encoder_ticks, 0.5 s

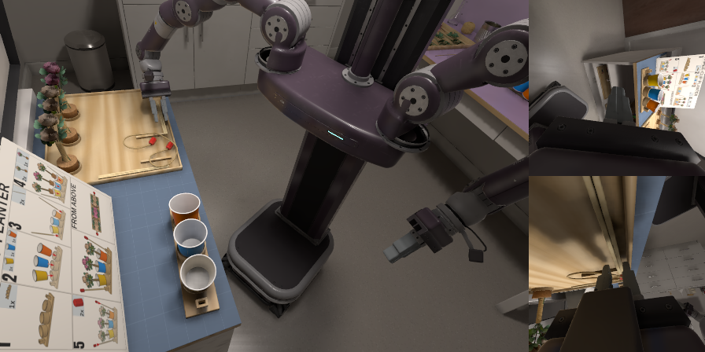R joints 76 70 47 28 -153 -71 -155, 237 -508 34, 31 58 -75, -88 48 1, 22. L joints 78 33 36 126 91 44 50, 246 326 181, 64 -31 -70, 45 -59 67, 0. Torso joints 766. Base. Camera 729 242 762, -58 -34 -75, -64 76 15
2917,2839,2582,2365,311,1241,285,22,2938,2422,2453,3484,3082,2543,2612,0,766,0,0,2048

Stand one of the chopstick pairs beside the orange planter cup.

2917,2851,2577,2360,311,1242,284,0,2938,2422,2453,3485,3082,2543,2612,0,766,0,0,2048
